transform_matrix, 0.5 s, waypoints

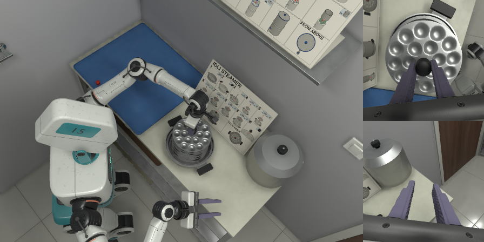R 553 -256 1099, 84 5 -54, -16 -93 -34, 38. L 522 115 1054, 0 0 -100, -60 -80 0, 31. Base. Camera 290 -518 2394, 12 45 -88, 99 -15 6
right matrix: 0.516 -0.158 0.842 0.553 -0.371 -0.927 0.054 -0.256 0.772 -0.340 -0.537 1.099; gripper: 0.038
left matrix: 0.802 -0.597 0.000 0.522 -0.597 -0.802 -0.004 0.115 0.002 0.004 -1.000 1.054; gripper: 0.031
base: 0.000 0.000 0.000

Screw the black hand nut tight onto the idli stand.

right matrix: 0.517 -0.158 0.841 0.554 -0.371 -0.927 0.054 -0.256 0.772 -0.340 -0.538 1.099
left matrix: -0.159 -0.987 0.005 0.523 -0.987 0.159 -0.005 0.114 0.004 -0.006 -1.000 1.052; gripper: 0.000
